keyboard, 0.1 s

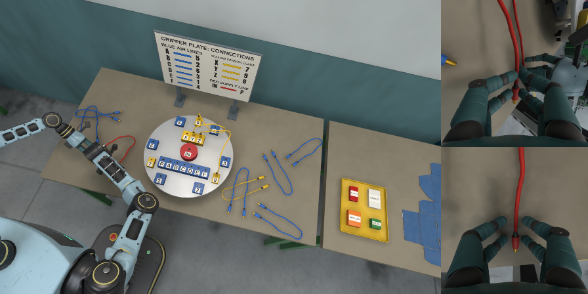R -425 1145 383, 0 100 0, 93 0 -36, 23, tips 19 -19 131, 19 20 131, -19 20 131, -19 -20 131. L -501 1094 447, 61 70 -37, 53 -70 -47, 0, tips 18 13 130, 19 -2 125, -19 -10 128, -19 13 130. Base. Camera 1939, 6 91 41, 100 -7 0

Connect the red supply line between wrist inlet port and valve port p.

R> w1
